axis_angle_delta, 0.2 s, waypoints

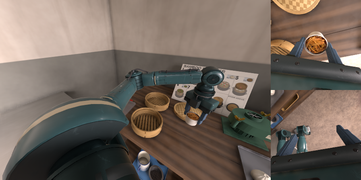R 356 -385 175, 0 0 -100, 0 -100 0, 110. L 477 197 123, 0 0 -100, -9 -100 0, 58. Base. Head 58 30. Camera 77 77 453, 46 74 -50, 85 -53 0

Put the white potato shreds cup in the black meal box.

right position: 0.0 0.0 0.0
left position: 0.4 -5.5 0.0; rotation: 0.02 0.16 -0.99 0.4; gripper: 5.4
base: 0.0 0.0 0.0
head: -0.1 0.0
